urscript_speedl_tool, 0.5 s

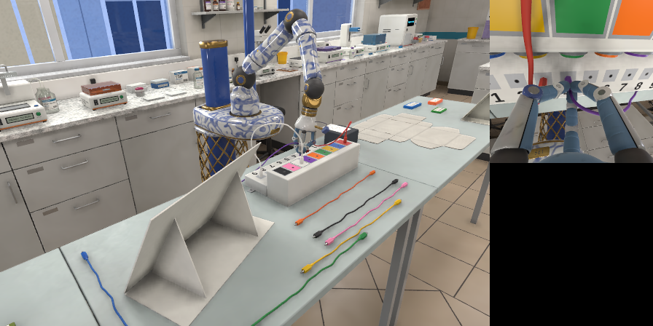R 205 511 1192, -18 98 -5, -96 -19 -22, 0, tips 0 -11 145, 6 2 146, -5 4 146. Base. Camera 593, -2 42 91, 100 4 0

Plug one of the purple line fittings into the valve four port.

speedl(in_tool([0.000, 0.000, 0.000, 0.00, 0.00, 0.00]), a=5)
rq_move(134)
set_thumb([0.000, -0.088, 0.015])
set_index([0.091, 0.052, 0.027])
set_middle([-0.094, 0.053, 0.026])
set_base([0.000, 0.000, 0.000])
